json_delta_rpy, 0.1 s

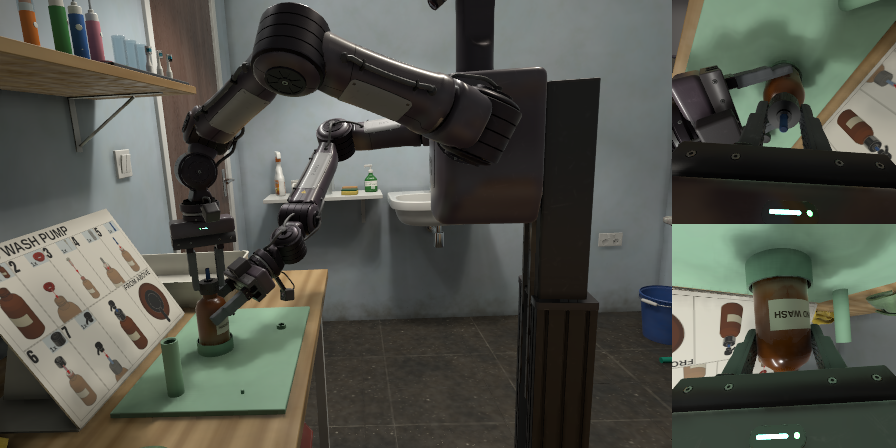R 559 204 85, 59 66 -47, -75 67 0, 56. L 557 202 147, 0 0 -100, 83 56 0, 34. Base. Camera 165 951 415, 18 -96 -21, -98 -18 -5

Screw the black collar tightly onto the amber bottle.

{"right": {"grip": 0.46}, "left": {"position": {"x": 0.0, "y": -0.1, "z": -0.3}, "rotation": {"roll": 0.0, "pitch": 0.0, "yaw": -11.6}, "grip": 0.26}}
